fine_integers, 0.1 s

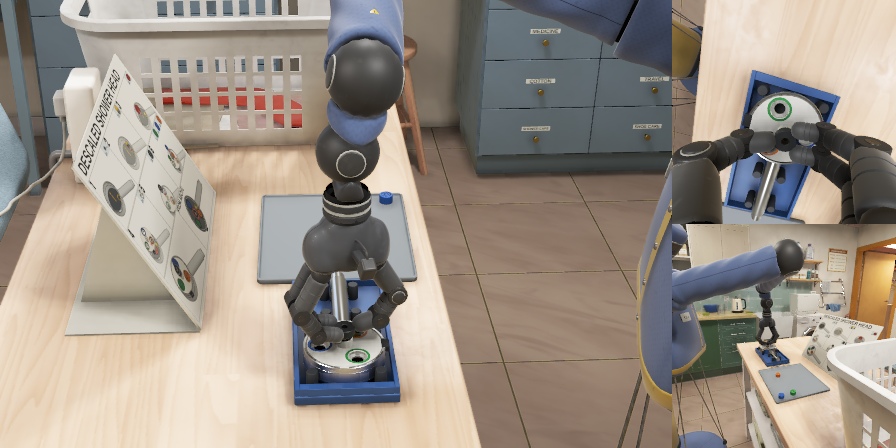R 550 144 67, 1 -1 -100, 87 49 0, 16, tips 0 -21 158, 15 17 159, -15 17 160. Base. Camera 291 1280 881, 20 -85 -49, -97 -23 0
54971,14352,6694,15860,27018,-37,1600,0,-2122,15831,1517,1746,15950,-1517,1710,15990,0,0,0

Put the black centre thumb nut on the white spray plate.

54981,14337,6709,15655,27141,-24,123,0,-1872,15731,1517,1496,15800,-1517,1510,15890,-2,-1,1
